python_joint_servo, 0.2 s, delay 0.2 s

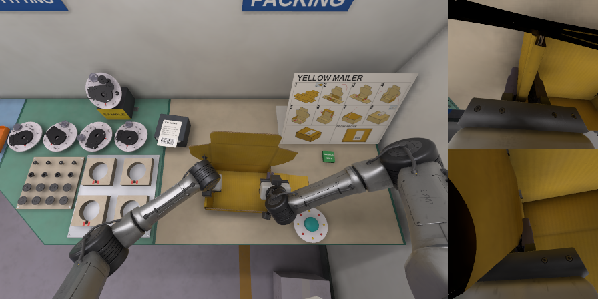R joints 52 41 -121 115 -7 -83 -54, 364 -217 67, 67 -16 -72, 25 97 1, 2. L joints 29 15 -69 90 33 -87 50, 383 10 38, 0 -2 -100, -25 -97 2, 21. Torso joints 511. Base. Head -11 69. Camera 215 -12 834, 36 -7 -93, -20 -98 0
right.servo_j([0.913, 0.714, -2.103, 2.000, -0.127, -1.443, -0.941])
right.gripper.move(0.002)
left.servo_j([0.507, 0.255, -1.210, 1.565, 0.571, -1.518, 0.875])
left.gripper.move(0.021)
torso.move(0.511)
base.move(0.000, 0.000, 0.000)
head.move(-0.199, 1.198)

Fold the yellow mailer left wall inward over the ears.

right.servo_j([0.901, 0.702, -2.109, 1.979, -0.145, -1.458, -0.935])
right.gripper.move(0.000)
left.servo_j([0.508, 0.264, -1.209, 1.573, 0.569, -1.528, 0.876])
left.gripper.move(0.009)
head.move(-0.202, 1.197)
